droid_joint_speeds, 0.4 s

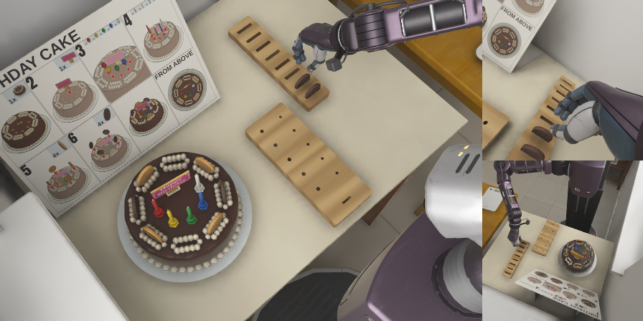R joints 91 75 -122 110 41 -32 74, 472 -307 96, 3 16 -99, 100 -9 2, 13, tips 13 26 105, 20 52 105, 6 53 106, -8 34 55, -18 33 50. Torso joints 652. Base. Camera 140 213 991, 28 -28 -92, -72 -70 -1

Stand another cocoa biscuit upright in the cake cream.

[-0.19, -0.07, 0.05, -0.08, -0.24, 0.05, 0.20, 0.83, 0.000, 0.000, 0.000, 0.000, 0.000, 0.000, 0.000, 0.000, 0.000, 0.000, 0.000, 0.000, 0.000, 0.000, 0.000, 0.000, 0.000, 0.000, 0.000]
